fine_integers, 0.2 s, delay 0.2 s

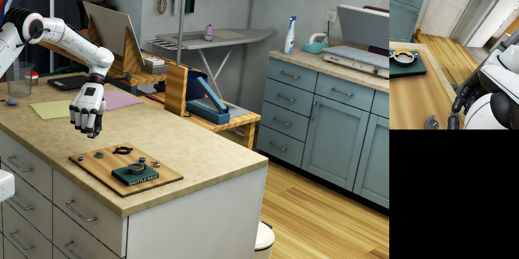R 577 -110 85, -4 -8 -100, -96 -26 6, 0, tips 25 51 153, 26 81 155, 9 62 104, -14 57 92, -30 56 83. Base. Camera -927 -1169 862, 85 38 -36, 44 -89 10
57670,-10958,8539,24326,-18517,256,0,2478,5105,15307,2623,8094,15547,870,6190,10357,-1399,5704,9250,-2987,5578,8345,0,0,0

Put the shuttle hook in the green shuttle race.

57711,-11032,5175,22128,-21539,-568,202,2466,4949,15428,2578,8373,15631,861,6215,10508,-1408,5697,9372,-2938,5577,8453,0,12,0
